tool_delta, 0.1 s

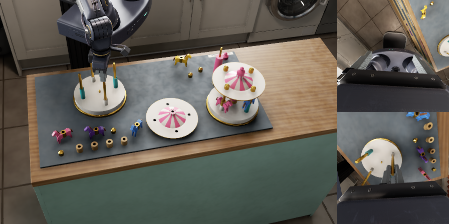R -179 1084 1069, -1 100 0, -8 0 -100, 9. L 70 853 1594, 0 100 0, -43 0 -90, 110. Base. Camera 1276, 4 76 64, 100 -6 0

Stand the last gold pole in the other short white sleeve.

R500500505500500500491 L500500500500500500500 B500500500
